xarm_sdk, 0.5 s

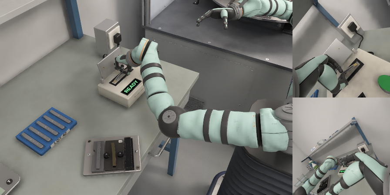R 415 -126 266, -7 98 -16, 100 7 -3, 81, tips 13 -10 103, 18 89 104, 3 90 105. L 688 74 70, 16 2 -99, -99 7 -16, 0, tips 15 -31 90, 15 -48 91, 5 -38 55. Camera 191 734 743, 36 -61 -70, -87 -50 0
right.set_servo_cartesian([415.2, -126.1, 266.2, -168.3, -80.3, 82.5])
right.set_gripper_position(850)
right.move_thumb(12.6, -10.3, 103.3)
right.move_index(17.8, 89.0, 104.3)
right.move_middle(3.4, 89.6, 105.3)
left.set_servo_cartesian([687.6, 74.4, 70.4, -171.0, 2.0, -93.7])
left.set_gripper_position(0)
left.move_thumb(15.0, -31.0, 90.1)
left.move_index(15.4, -47.8, 91.1)
left.move_middle(5.3, -37.7, 54.6)

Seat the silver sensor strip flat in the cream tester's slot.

right.set_servo_cartesian([415.3, -126.4, 266.1, -168.7, -80.3, 82.9])
left.set_servo_cartesian([687.6, 74.0, 57.1, -171.0, 2.0, -93.7])
left.move_thumb(14.0, -34.0, 88.1)
left.move_index(15.4, -45.1, 89.8)
